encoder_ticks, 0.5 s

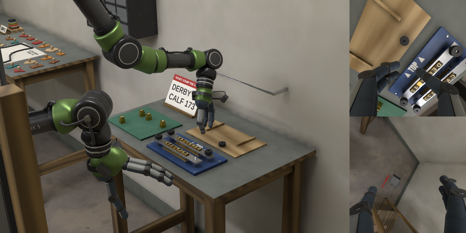R joints 2 -31 134 0 -102 0, 362 -230 229, 67 -2 -74, 74 -2 67, 126, tips 0 -75 146, 12 74 147, -12 74 147. L joints 36 22 57 24 -109 39, 475 460 78, 2 3 -100, -28 -96 -3, 33, tips 0 26 145, 12 -24 146, -12 -25 147. Torso joints 825. Base. Camera 548 -1250 888, -10 91 -41, 100 9 -4
2073,1699,3578,2048,892,2043,126,0,-75,146,12,74,147,-12,74,147,2461,2302,2694,2320,807,2492,33,0,26,145,12,-24,146,-12,-25,147,825,0,0,2048

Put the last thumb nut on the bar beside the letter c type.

2072,1699,3578,2048,892,2044,126,0,-75,146,12,74,147,-12,74,147,2454,2271,2712,2514,1209,3079,33,0,25,145,12,-25,147,-12,-25,147,825,0,0,2048
